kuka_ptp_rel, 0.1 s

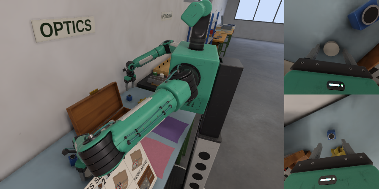R joints 80 61 -107 98 -99 65 -120, 553 -390 130, 1 0 -100, -34 -94 -1, 68. L joints 64 65 -106 101 -111 55 -126, 466 412 22, 0 0 -100, 17 -98 0, 79. Torso joints 776. Base. Camera 46 898 829, 25 -84 -48, -95 -32 6

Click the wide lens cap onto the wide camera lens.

L: PTP_REL {A1 -0.16, A2 -0.11, A3 -0.03, A4 -0.31, A5 0.01, A6 -0.23, A7 -0.14}
